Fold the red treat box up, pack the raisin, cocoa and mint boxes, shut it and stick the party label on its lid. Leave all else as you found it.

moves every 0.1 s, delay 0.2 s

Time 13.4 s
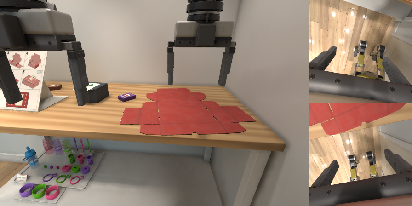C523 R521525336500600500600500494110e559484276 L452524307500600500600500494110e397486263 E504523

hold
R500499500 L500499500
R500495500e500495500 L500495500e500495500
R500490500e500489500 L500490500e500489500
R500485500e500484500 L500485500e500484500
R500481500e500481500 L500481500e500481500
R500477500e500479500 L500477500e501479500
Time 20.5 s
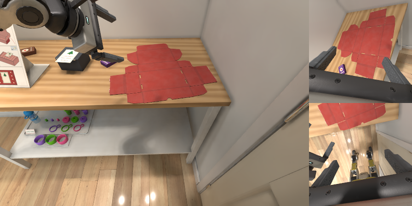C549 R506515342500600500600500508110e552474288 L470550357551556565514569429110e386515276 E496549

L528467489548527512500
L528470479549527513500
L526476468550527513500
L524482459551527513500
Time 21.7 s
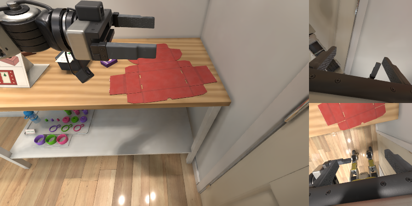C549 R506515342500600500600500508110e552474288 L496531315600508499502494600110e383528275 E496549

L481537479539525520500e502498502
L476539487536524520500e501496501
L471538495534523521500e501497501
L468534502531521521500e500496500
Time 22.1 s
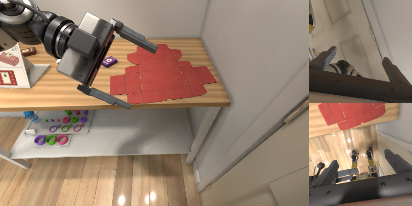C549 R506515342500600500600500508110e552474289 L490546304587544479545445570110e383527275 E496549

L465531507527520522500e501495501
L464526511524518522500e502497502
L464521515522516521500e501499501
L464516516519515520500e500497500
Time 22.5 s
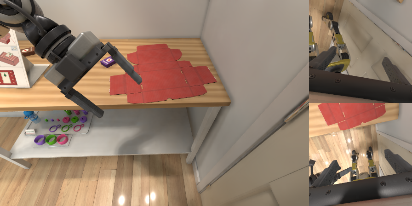C549 R506515342500600500600500508110e552474288 L473562306557580484582446519110e383525275 E496549

L464512517516513520500e500496500
L466507517514511519500e501498501
L469504516512510517500e501499501
L472502514511508516500e500498500
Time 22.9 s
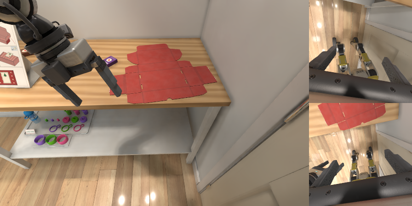C549 R506515342500600500600500508110e552474288 L458567313529596498595471490110e383524275 E496549

L476500513509506514500e500497500
L479498511507505512500e500498500
L483497509505504510500e501498501
L486497507504503508500
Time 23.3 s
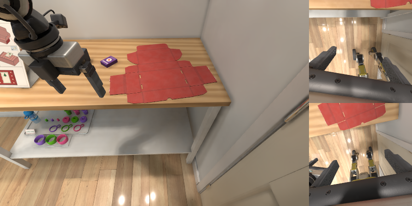C549 R506515342500600500600500508110e552474288 L447568319508599509597494477110e383523275 E496549

L490498505503502506500
L494499503502501504500
L497500501
hold
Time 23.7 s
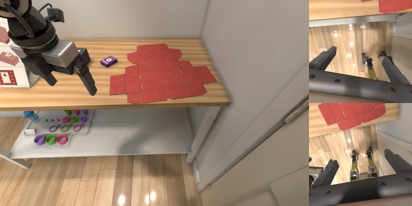C549 R506514342500600500600500508110e552474288 L442567321499599513596504474110e383522275 E496549

L500500500
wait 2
B501500503
B502500509
B505500519
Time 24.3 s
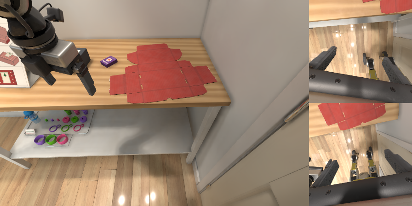C549 R506514342500600500600500508110e552474288 L442566321499599514596505474110e383522275 E496549

B507500529
R499500501 L499500500 B510500538
B512501546
R499500500 B514501553
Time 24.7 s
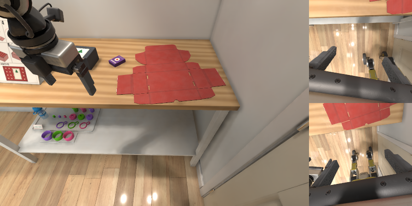C549 R506514342500600500600500508110e551474289 L442566321499599514596505474110e383522275 E496549

B515501560
R499500500 L499500500 B517501567
R499500500 B518501572
B519501575
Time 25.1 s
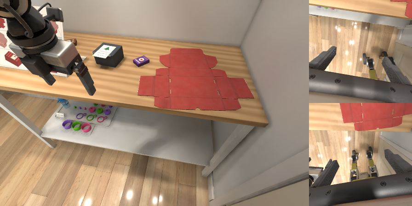C549 R506514342500600500600500508110e553474286 L442566321499599514596505474110e384522276 E496549

B520501578
L500500499 B521502580
B521502581
B520502581
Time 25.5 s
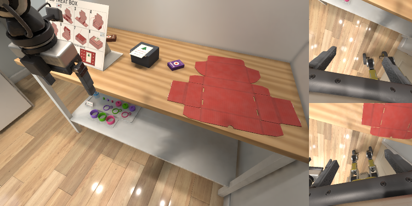C549 R505514342500600500600500508110e551474289 L442566321499599514596505474110e382522274 E496549

B520501579
B519501576
B518501571
B517501566
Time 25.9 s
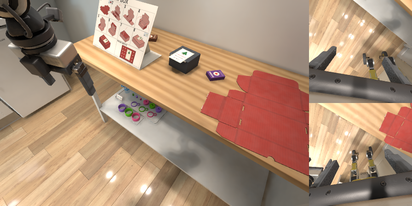C549 R505514342500600500600500508110e551474289 L442566321499599514596505474110e382522274 E496549

L500500500 B516501561
B514501555
B512501547
B509500538
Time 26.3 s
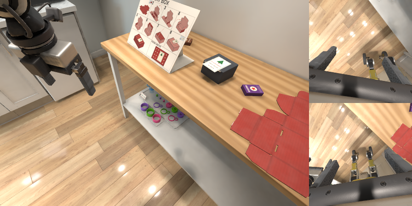C549 R505515342500600500600500508110e551474288 L442566321499599514596505474110e383522274 E496549

R501500499 L501500500 B507500529
R502500499 B505500520
B503500510
R501500500 L501500500 B504500503
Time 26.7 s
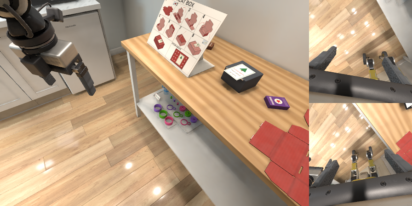C549 R506515342500600500600500508110e552474288 L442566321499599514596505474110e383522275 E496549

B513500500
B527500499
B541500499
B551500500
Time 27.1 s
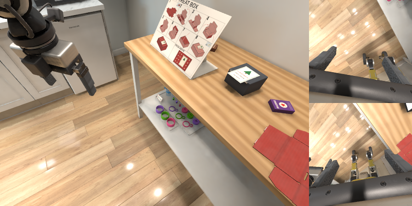C549 R506514342500600500600500508110e552474289 L442566321499599514596505474110e383522276 E496549

B557500500
B560500499
B559500499
B554500500
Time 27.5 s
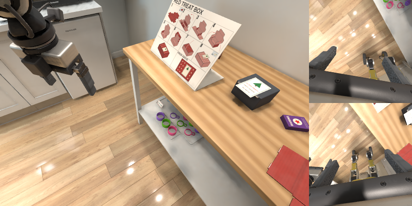C549 R506514342500600500600500508110e552474289 L442566321499599514596505474110e383522275 E496549

B546500500
B535500499
L500499499 B521500499
B508500499
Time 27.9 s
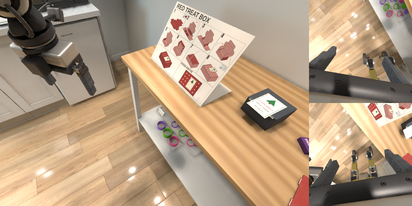C549 R506515342500600500600500508110e552474286 L442567321499599513596505474110e383522272 E496549

B500500496
B498500488
B499500478
B501500470
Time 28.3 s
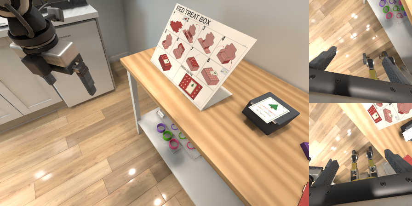C549 R506514342500600500600500508110e551474289 L442566321499599514596505474110e383522275 E496549

R501500501 B501500462
R501500500 L501500500 B501500455
B500500448
R501500500 B500500441
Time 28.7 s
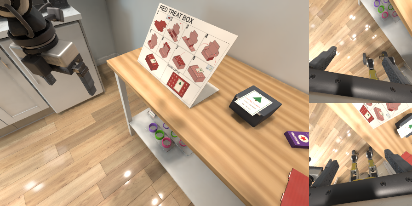C549 R506514342500600500600500508110e551474289 L442566321499599514596505474110e382522273 E496549

B500500435
R501500500 B500500431
B500500427
L501500500 B500500423
